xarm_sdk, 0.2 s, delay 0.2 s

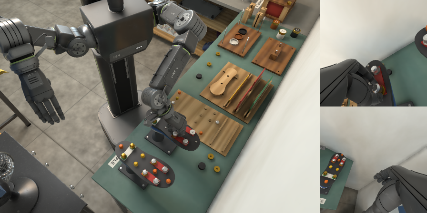R 433 -369 476, 0 0 -100, 100 0 0, 81, tips 13 -10 103, 18 89 104, 3 90 105, -11 90 102, -24 88 86. L 575 -34 199, -1 0 -100, -79 -61 1, 9, tips 11 -22 105, 13 -52 106, 5 -36 62, -9 -33 55, -18 -33 50. Base. Camera 891 -315 1015, -47 30 -83, 52 85 2
right.set_servo_cartesian([433.2, -368.5, 476.1, -179.9, 0.0, 90.0])
right.set_gripper_position(850)
right.move_thumb(12.5, -10.4, 103.3)
right.move_index(17.8, 89.0, 104.3)
right.move_middle(3.3, 89.6, 105.3)
right.move_ring(-10.5, 89.9, 102.2)
right.move_little(-23.7, 87.8, 85.8)
left.set_servo_cartesian([575.1, -33.6, 198.5, 179.7, 0.1, -52.2])
left.set_gripper_position(99)
left.move_thumb(11.1, -22.5, 104.7)
left.move_index(12.9, -52.5, 105.6)
left.move_middle(4.9, -36.5, 62.4)
left.move_ring(-8.8, -33.4, 55.3)
left.move_little(-18.1, -32.6, 49.9)
base.move(0.0, 0.0, 0.0)

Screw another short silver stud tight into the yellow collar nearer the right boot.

right.set_servo_cartesian([433.8, -368.1, 476.0, -179.9, -0.1, 90.0])
left.set_servo_cartesian([573.9, -35.4, 199.8, 180.2, 0.4, -41.4])
left.set_gripper_position(0)
left.move_thumb(14.1, -37.6, 100.2)
left.move_index(15.4, -39.0, 100.5)
left.move_middle(5.0, -36.5, 59.9)
left.move_ring(-8.8, -33.4, 52.4)
left.move_little(-17.7, -32.7, 48.5)
base.move(0.1, 0.0, 0.0)
